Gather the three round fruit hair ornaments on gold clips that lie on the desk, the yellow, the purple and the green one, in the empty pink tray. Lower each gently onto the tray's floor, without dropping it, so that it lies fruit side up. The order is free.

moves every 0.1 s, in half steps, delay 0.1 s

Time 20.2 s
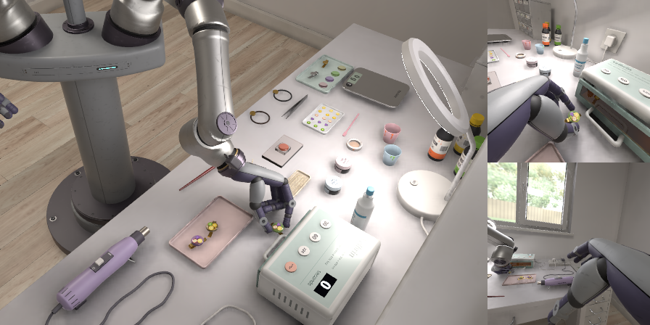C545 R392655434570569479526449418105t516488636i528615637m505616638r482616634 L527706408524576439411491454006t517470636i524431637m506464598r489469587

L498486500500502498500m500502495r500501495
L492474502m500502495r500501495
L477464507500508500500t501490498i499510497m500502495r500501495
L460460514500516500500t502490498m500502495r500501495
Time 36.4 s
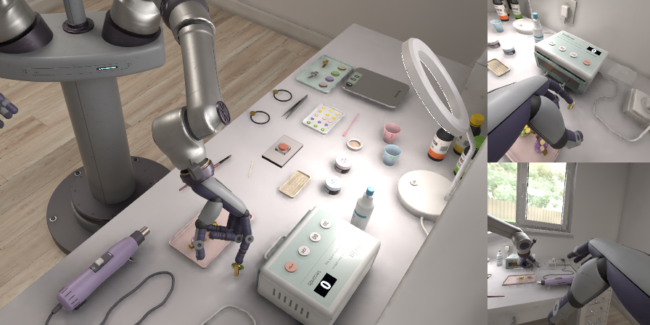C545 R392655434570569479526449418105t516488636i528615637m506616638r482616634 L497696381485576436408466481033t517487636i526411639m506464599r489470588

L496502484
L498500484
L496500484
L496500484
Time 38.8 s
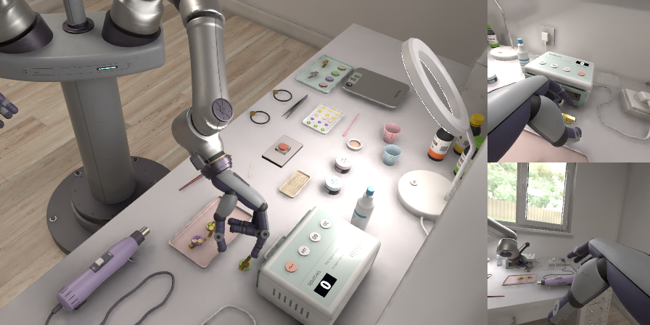C545 R392655434570569479526449418105t516488636i528615637m506616638r482616634 L506697386487576436401491509024t517480637i525417638m505464598r489469588

L517498510515518492500i500505500
L512500509515520494500t500496500i500505500
L517504510515520494500t500497500i500505500
L517506510515518494500t500497500i500505500
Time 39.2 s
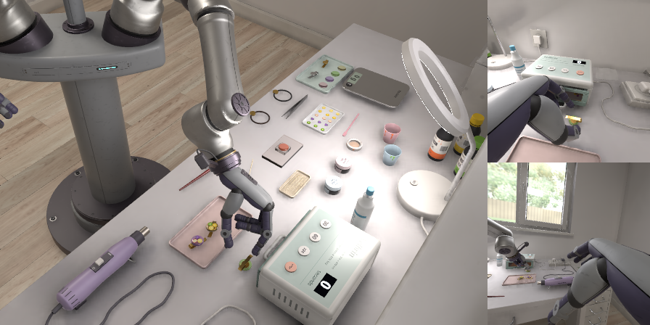C545 R392655434570569479526449418105t516488636i528615637m505616638r482616634 L509697388483583447403494522015t517475637i525424638m506464598r489469588

L512508509513516495500t500497500i500505500
L510510508511514495500t500496500i500505500
L507514504509512496500i500505500
L507516504507508496500t500496500i500505500
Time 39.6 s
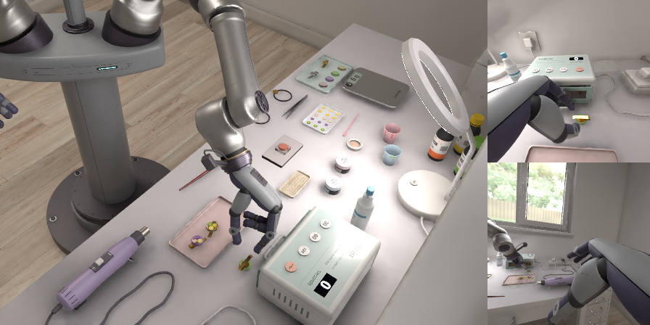C545 R392655434570569479526449418105t516488636i528615637m505616638r482616634 L512699391480588458406495533008t517471637i524430638m505464598r489469588

L505510503504504499500t500496500i500505500
L502504501502502500500t499496500i499505500
L500500500t499496500i499505500
Lt500496500i500505500
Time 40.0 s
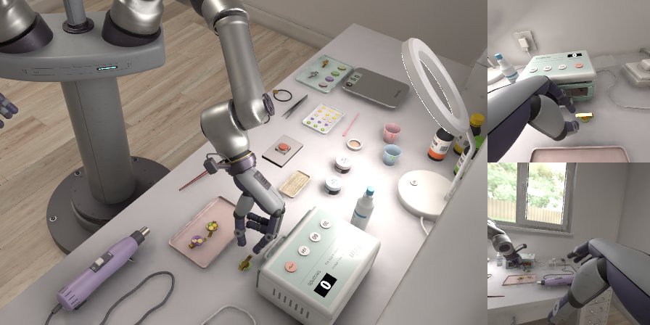C545 R392655434570569479526449418105t516488636i528615637m505616638r482616634 L513701391480590461407495535000t517467637i523437638m506464598r489469588

Lt500496500i499505500
Lt500496500i499505500
Lt500495500i500504500
Lt500495500
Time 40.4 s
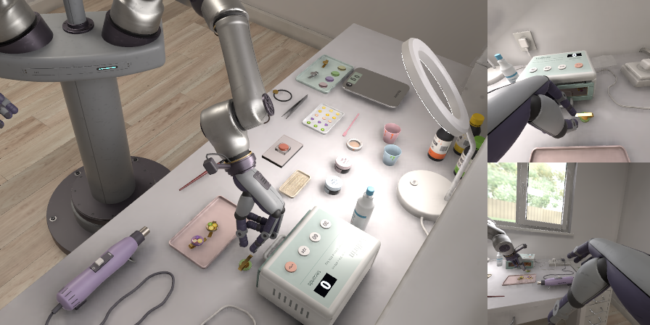C545 R392655434570569479526449418105t516488636i528615637m506616638r482616634 L513701391480590461407495535000t517463637i523443639m505463599r489469588

L503502497t500494500
L505504497t499493500
L507506496t499493499
L505506497t499495498i500503499
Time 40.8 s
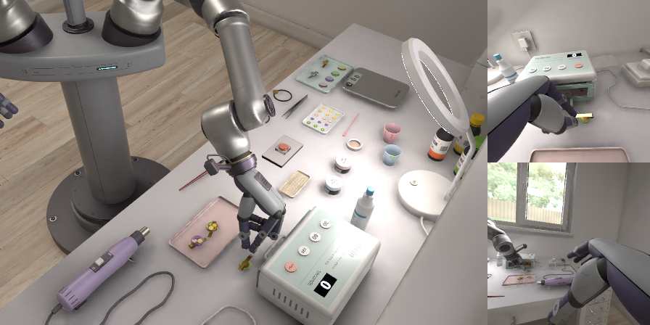C545 R392655434570569479526449418105t516488636i528615637m506616638r482616634 L513702391480590461407495535000t518459638i523444638m505463599r489469588

L503510497t499495498m500502497r500501498
L501510498t499495498i500504498m500502495r500501496
L502512500t499494498m500502495r500502495
L500512500i500504499m500502495r500501495
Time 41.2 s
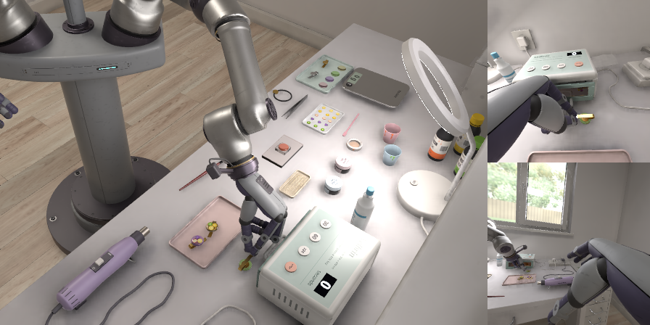C545 R392655434570569479526449418105t516488636i528615637m506616638r482616634 L514704390480590461407495535000t518458637i523445638m506463597r489470585

L500512500m500502495r500501496
L500510500t499495499m500502495r500500496
L500510500m500502495
L500508500m500502495
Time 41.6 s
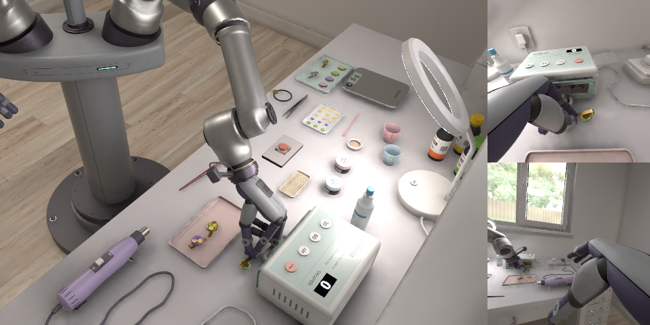C545 R392655434570569479526449418105t516488636i528615637m506616638r482616634 L514706390480590461407495535000t518458637i523446638m505464596r489471580

L500500500m500502495
Lm500502495
Lt499496498i500502499m500502496
Lr500500501
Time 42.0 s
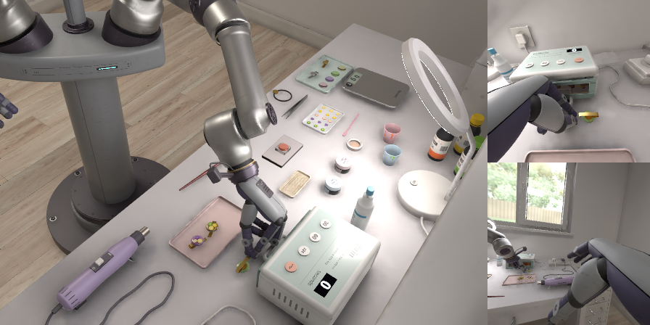C545 R392655434570569479526449418105t516488636i528615637m506616638r482616634 L514706390480590461407495535000t517458637i523446638m505465593r489471579

hold
Lm500501497r500501500
Lm500501497r500500499
hold
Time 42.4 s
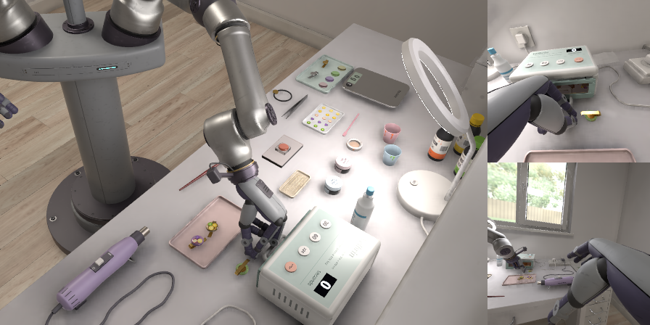C545 R392655434570569479526449418105t516488636i528615637m506616638r482616634 L514706390480590461407495535000t517458637i523446638m506466592r489471580

Lm500501496
hold
hold
Li500502499m500501497
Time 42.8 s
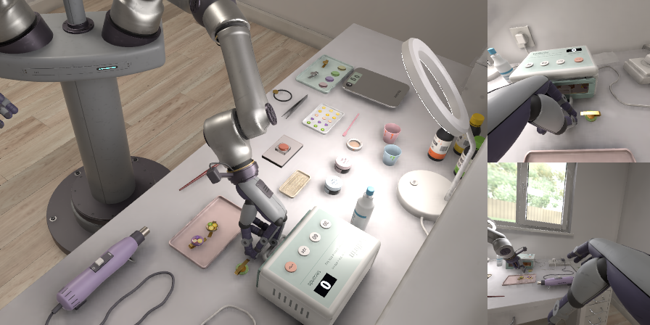C545 R392655434570569479526449418105t516488636i528615637m506616638r482616634 L514706390480590461407495535000t517458637i523446638m505466591r489471579

Li500502499
hold
hold
L499500496
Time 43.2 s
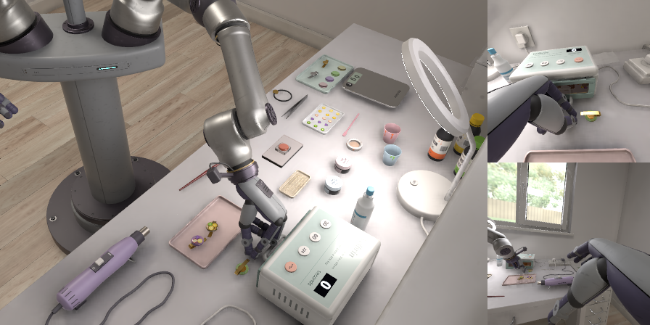C545 R392655434570569479526449418105t516488636i528615637m505616638r482616634 L514706390480590461407495535000t517457636i523445638m505466591r489471579

L500500490
L499500488
L496502491
L494500491
